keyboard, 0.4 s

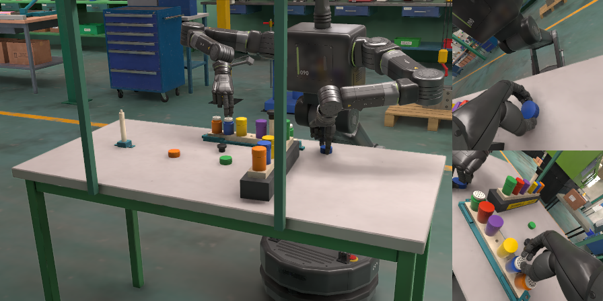R -7 524 1873, 0 100 0, 2 0 -100, 8, tips 15 35 123, 23 58 125, 6 58 125, -10 40 65, -21 39 59. L 323 616 1720, 0 100 0, 2 0 -100, 31, tips 14 -23 124, 24 -70 125, 6 -69 125, -10 -43 56, -22 -41 51. Base. Camera 632, -1 34 94, 100 3 0

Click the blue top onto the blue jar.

R> f1 z5 thumb 0 -8 3 index 1 5 1 middle 1 5 1 ring 0 -1 3 little 0 0 2 L> x15
